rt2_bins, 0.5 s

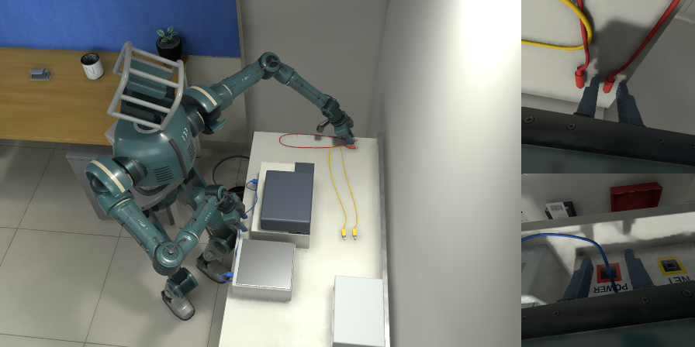R 329 87 53, 30 27 -92, -67 74 0, 46. L 381 703 18, 38 30 -88, -60 80 2, 26. Base. Camera 1106 -611 1680, -43 44 -79, 75 66 -4

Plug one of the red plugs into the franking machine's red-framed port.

0 129 129 127 128 128 128 242 128 128 127 126 127 128 255 128 128 128
